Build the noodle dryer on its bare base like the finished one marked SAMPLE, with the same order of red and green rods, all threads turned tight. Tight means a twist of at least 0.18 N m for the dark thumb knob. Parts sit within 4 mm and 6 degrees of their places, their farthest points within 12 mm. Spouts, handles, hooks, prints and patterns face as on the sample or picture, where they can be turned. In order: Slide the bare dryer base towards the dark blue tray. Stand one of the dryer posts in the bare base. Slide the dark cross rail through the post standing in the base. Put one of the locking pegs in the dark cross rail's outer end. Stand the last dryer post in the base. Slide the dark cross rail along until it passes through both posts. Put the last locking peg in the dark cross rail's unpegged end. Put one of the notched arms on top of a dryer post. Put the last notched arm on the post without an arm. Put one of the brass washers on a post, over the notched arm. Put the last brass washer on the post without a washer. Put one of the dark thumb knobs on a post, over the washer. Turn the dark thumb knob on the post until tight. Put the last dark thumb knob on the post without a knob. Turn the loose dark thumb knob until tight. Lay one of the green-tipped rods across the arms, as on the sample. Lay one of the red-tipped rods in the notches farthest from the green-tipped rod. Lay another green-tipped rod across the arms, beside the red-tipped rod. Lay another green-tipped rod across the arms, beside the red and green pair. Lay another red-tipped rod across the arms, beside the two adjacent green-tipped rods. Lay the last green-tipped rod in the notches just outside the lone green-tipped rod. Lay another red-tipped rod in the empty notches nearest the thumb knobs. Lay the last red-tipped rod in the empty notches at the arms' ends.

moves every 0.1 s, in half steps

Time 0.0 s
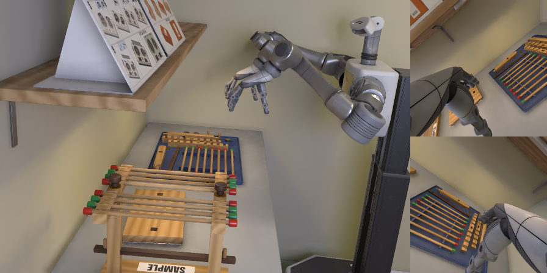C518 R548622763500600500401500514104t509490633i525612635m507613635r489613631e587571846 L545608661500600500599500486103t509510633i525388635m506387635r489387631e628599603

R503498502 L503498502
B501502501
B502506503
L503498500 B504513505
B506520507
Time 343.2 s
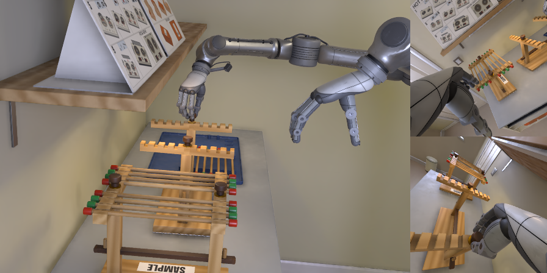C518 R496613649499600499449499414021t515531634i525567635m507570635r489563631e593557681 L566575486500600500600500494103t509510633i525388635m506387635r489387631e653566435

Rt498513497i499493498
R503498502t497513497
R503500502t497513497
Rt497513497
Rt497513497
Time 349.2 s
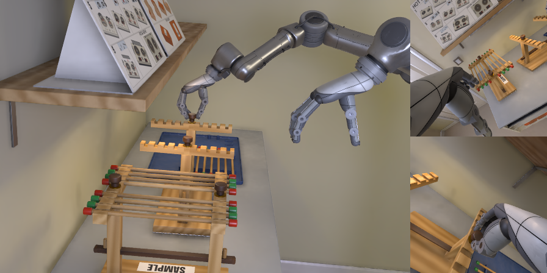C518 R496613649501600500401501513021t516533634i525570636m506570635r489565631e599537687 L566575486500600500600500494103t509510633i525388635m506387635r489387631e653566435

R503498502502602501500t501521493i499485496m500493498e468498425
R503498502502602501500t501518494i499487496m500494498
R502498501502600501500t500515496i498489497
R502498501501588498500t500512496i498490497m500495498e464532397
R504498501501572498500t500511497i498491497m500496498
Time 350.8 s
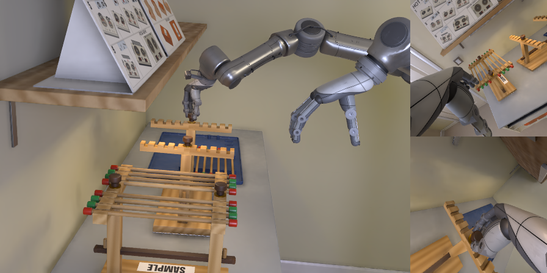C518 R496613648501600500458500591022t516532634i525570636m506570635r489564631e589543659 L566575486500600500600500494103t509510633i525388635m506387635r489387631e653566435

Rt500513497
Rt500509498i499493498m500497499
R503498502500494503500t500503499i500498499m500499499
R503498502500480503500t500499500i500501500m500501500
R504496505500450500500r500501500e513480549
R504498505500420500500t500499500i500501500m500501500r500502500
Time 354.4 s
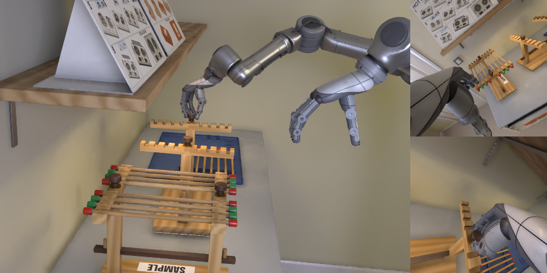C518 R496613649499600499426500568021t516533634i526571636m506569634r489564631e593542675 L566575486500600500600500494103t509510633i525388635m506387635r489387631e653566435

R504498501501574498500t500514496i498488496m500498499
R505498504501554498500t500512497i498489497
R505498504501528498500t500511497m500499499
Rt500512497i498489497
Rt500509498i499491498
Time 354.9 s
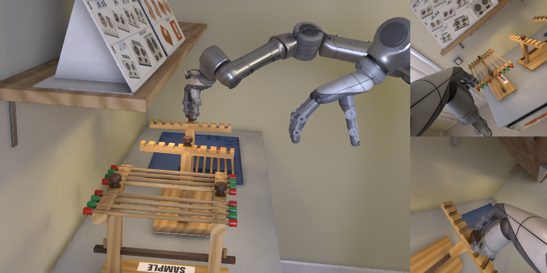C518 R495613648500600500459500591022t516532634i525570636m506569634r489564631e589546661 L566575486500600500600500494103t509510633i525388635m506387635r489387631e653566435

Rt500510497i499490497m500499500
Rt500510497
Rt500509498i498492498
R503498502500494500500t500504499i499497499
R506498502500484500500t500500501i500501500m500501500
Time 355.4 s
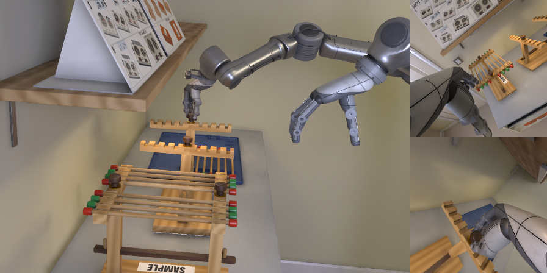C518 R495613648500600500457500590022t515531634i525570636m506569634r489564631e589546662 L566575486500600500600500494103t509510633i525388635m506387635r489387631e653566435

R505500504500456500500t500499500r500501500e514482545
R503500502499422502500i500501500m500502500r500502500
R505500504499400502500t500499500r500502500
R505498504498392499500t500498500i500502500m500503500r500503500e536496593
R505498504498392499500t499497500i500503500m500503500r500503500
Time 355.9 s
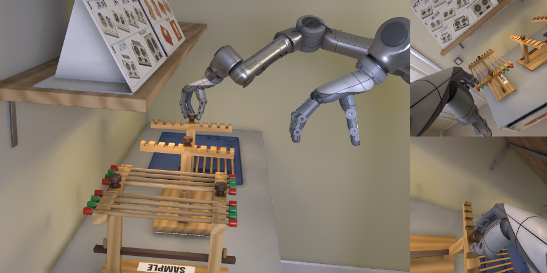C518 R496613649501600501410500543027t515529634i525573636m506571634r489567631e596541682 L566575487500600500600500494103t509510633i525388635m506387635r489387631e653566435

R502496501497394500500e526504556
R502496501497402500500i500502500r500504500
R502496501499410502500i500501500r500506500
R503498502499416502500i500500499m500501501
R502496504497418500500r500503500
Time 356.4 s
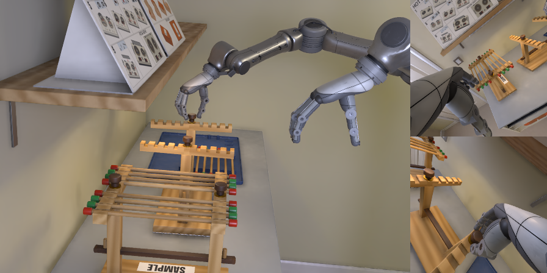C518 R496613649500600502409501459032t515527634i525575636m506574635r489574631e600545691 L566575486500600500600500494103t509510633i525388635m506387635r489387631e653566435

R502496504497422500500
R502498501497432500500
R506500499498448499500
R506500499498472499500
hold
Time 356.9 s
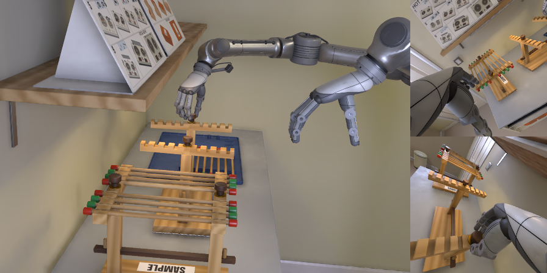C518 R495613649500600500442500419032t515527634i525575635m506574635r489575631e595556684 L566575486500600500600500494103t509510633i525388635m506387635r489387631e653566435

R506496502
hold
hold
R503498502500516500500t501504500i499499501m500497500r500497500
R504498501500534500500t501506500i499496501m500495500r500495500e514478525
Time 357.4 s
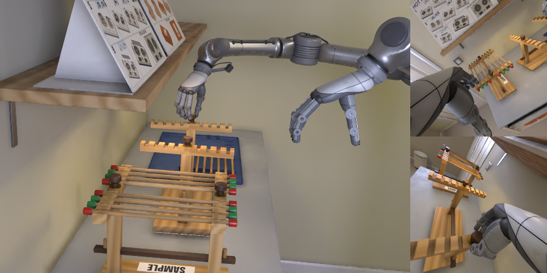C518 R495613649500600500439500421031t515527634i525575635m506574635r489574631e595555685 L566575487500600500600500494103t509510633i525388635m506387635r489387631e653566435

R505498504502556501500i500495500m500495500r500495500
R506498502500570500500t500501500i500498500m500499500r500496500
R507498500499578502500t501514496i499493498m500497499r500496500
R506498499499580502500t503526491i498486496m500493497
R503498500500586500500t503529489i498484494m500491496e496478482
